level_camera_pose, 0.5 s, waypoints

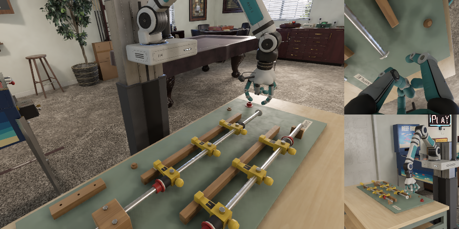R 372 360 784, 2 99 10, 67 -9 74, 39, tips 0 28 100, 27 -8 147, 16 22 109, -16 22 108, -27 -8 147. Base. Camera 452, -3 47 88, 100 6 0
R593590446502599510567491574039t500500500i500500500m500500500r500500500l500500500 B500500500

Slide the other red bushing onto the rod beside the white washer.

R593594459526584548548445568039l500499500
